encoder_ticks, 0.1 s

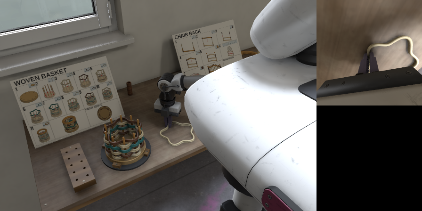R joints 54 91 -102 96 -90 78 -88, 763 -64 14, 0 0 -100, -76 -64 0, 5. Torso joints 609. Base. Camera -59 389 813, 72 -36 -59, -47 -88 -5
2666,3088,890,3145,1025,2941,1045,5,609,0,0,2048

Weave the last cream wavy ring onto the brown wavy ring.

2667,3091,893,3146,1028,2943,1045,0,609,0,0,2048
